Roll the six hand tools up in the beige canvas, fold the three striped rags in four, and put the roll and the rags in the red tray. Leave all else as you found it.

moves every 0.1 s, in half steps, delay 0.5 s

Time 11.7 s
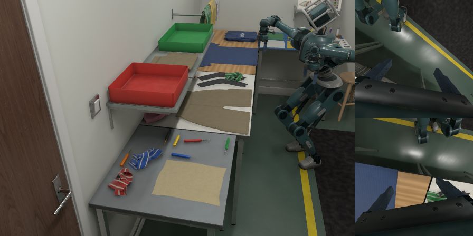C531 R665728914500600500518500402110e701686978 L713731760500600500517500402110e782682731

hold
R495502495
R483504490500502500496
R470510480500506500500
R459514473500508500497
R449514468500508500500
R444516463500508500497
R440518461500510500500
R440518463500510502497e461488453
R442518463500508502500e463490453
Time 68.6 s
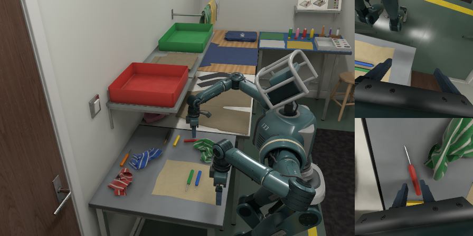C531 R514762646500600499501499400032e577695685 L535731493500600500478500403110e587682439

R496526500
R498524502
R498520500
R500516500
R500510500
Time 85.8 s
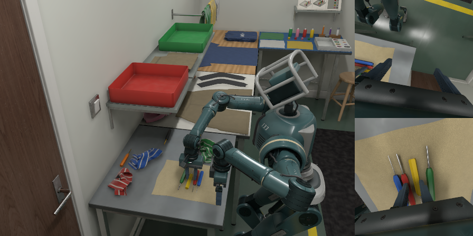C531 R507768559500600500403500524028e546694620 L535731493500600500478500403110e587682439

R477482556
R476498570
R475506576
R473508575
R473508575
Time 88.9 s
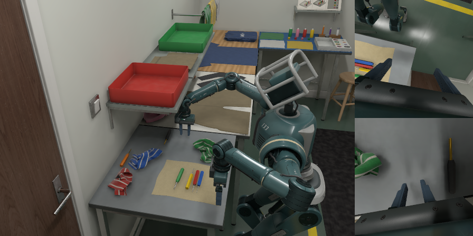C531 R501764652501600500403501523034e569693678 L535731493500600500478500403110e587682439

L476512548500468500500
L474512553500466500490
L472514553502464502500
L472514553502464502490
L472512553502466500500
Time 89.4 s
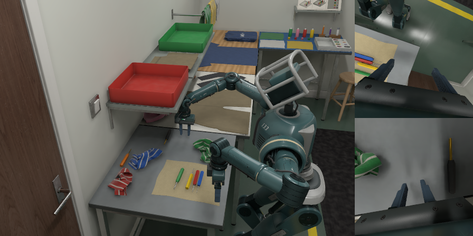C531 R501764652501600500403501523034e569693678 L532732498500600500490500401094e583679441

L471512555502464500489
L471514555500464502500
L471514555500464502489e448488548
L472514553502464500500e446512532
L474516549502464500495e448518528
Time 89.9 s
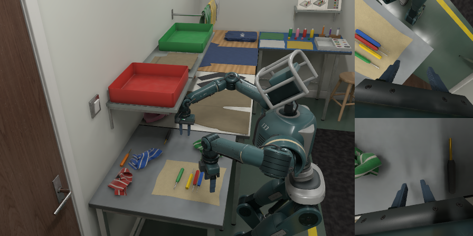C531 R501764652500600500403500523034e569693678 L525736512500600500522500403070e571662453

L481520546502464500500e454516529
L485522543502464500496e461514528
L487524541500464502500e464514530
L489526539500466502496e467516528
L492526537500464500500e467518528
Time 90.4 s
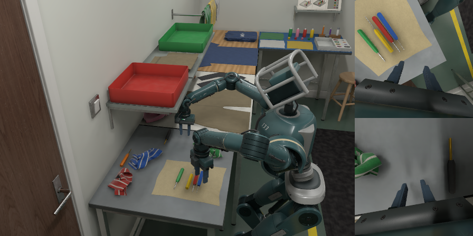C531 R501764652500600500403500523034e569692678 L518740527500600500554500416047e557656468

L492526537502464500496e467520526
L491528539502464500500e465528524
L489526539500464500497e465532524
L492524535500468500500e473524527
L492522531500472500500e477520524
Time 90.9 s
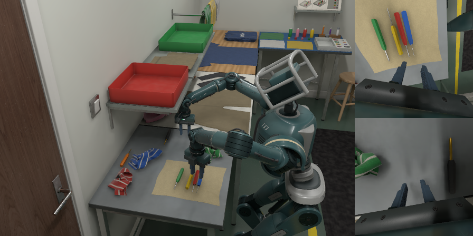C531 R501764652501600500403501523034e569693678 L514747539500600500579500439038e545660477

L493516523500478500500e481524512
L496512516502484500500e486524502
L499506508e492514499
L500500502500498502500e498504500
L500500500
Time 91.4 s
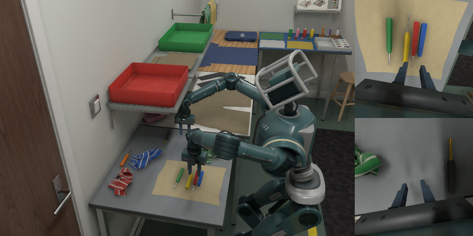C531 R501764652501600500403501523034e569693678 L512754549500600500595500467031e536667484

hold
hold
L498498498
L497496494500498500500
L493492489500496502500
